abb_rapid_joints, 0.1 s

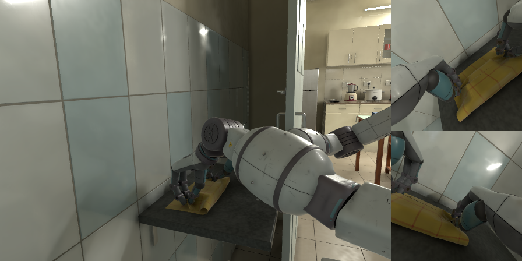R joints 80 16 -66 89 -11 -67 75, 905 91 28, 55 6 -83, 83 -5 55, 0, tips 22 48 154, 34 63 155, 10 63 155. L joints 77 41 -41 87 44 -65 21, 900 284 28, 8 -3 -100, -99 15 -9, 0, tips 22 -52 151, 33 -69 153, 9 -67 153. Torso joints 430. Base. Camera 569 885 356, 44 -88 -17, -90 -44 -4
T_ROB_R: MoveAbsJ [80.5,16.0,-65.9,89.0,-10.5,-66.7,74.7], vmax, fine, tool0;
T_ROB_R: g_MoveTo 0.0;
T_ROB_R: Set_thumb [21.8,47.6,153.6];
T_ROB_R: Set_index [33.9,62.8,154.9];
T_ROB_R: Set_middle [9.9,63.2,154.5];
T_ROB_L: MoveAbsJ [76.6,40.6,-40.5,86.7,44.3,-65.1,21.2], vmax, fine, tool0;
T_ROB_L: g_MoveTo 0.0;
T_ROB_L: Set_thumb [22.4,-52.3,150.8];
T_ROB_L: Set_index [33.4,-68.9,153.5];
T_ROB_L: Set_middle [8.5,-67.4,152.6];
Set_torso [429.9];
Set_base [0.0,0.0,0.0];

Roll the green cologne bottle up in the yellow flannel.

T_ROB_R: MoveAbsJ [80.6,16.0,-65.7,88.5,-10.4,-66.3,74.5], vmax, fine, tool0;
T_ROB_R: g_MoveTo 28.4;
T_ROB_R: Set_thumb [20.8,28.6,153.6];
T_ROB_R: Set_index [34.9,84.7,155.9];
T_ROB_R: Set_middle [8.9,82.2,154.5];
T_ROB_L: MoveAbsJ [76.9,40.4,-40.5,86.2,44.4,-65.1,20.9], vmax, fine, tool0;
T_ROB_L: g_MoveTo 28.9;
T_ROB_L: Set_thumb [21.4,-30.3,152.8];
T_ROB_L: Set_index [33.4,-84.9,154.5];
T_ROB_L: Set_middle [9.5,-85.4,154.6];
Set_base [-0.2,0.0,0.0];
